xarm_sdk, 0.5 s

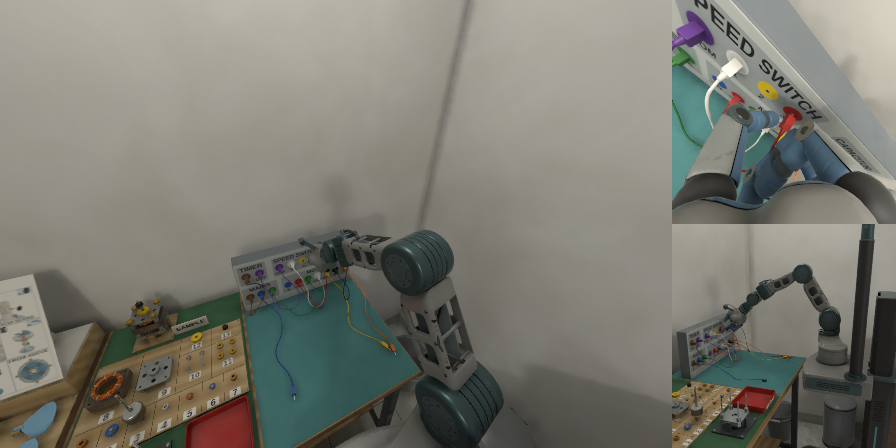R 686 -91 183, 71 1 -71, 2 -100 0, 21, tips 0 -22 158, -23 0 94, 0 18 157, 17 0 122. Base. Camera 22 126 763, 79 -35 -51, -41 -91 0
arm.set_servo_cartesian([685.7, -91.1, 183.1, -179.8, -44.9, 0.8])
arm.set_gripper_position(113)
arm.move_thumb(0.0, -22.0, 157.7)
arm.move_index(-22.8, 0.0, 93.8)
arm.move_middle(0.0, 18.2, 157.2)
arm.move_ring(17.2, 0.0, 122.1)
base.move(0.0, 0.0, 0.0)

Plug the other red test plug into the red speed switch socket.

arm.set_servo_cartesian([675.3, -89.6, 180.2, -179.8, -44.9, 0.9])
arm.set_gripper_position(112)
arm.move_index(-23.7, 0.0, 98.5)
arm.move_middle(0.0, 18.6, 157.3)
arm.move_ring(24.2, 0.0, 108.2)
base.move(0.1, 0.0, 0.0)
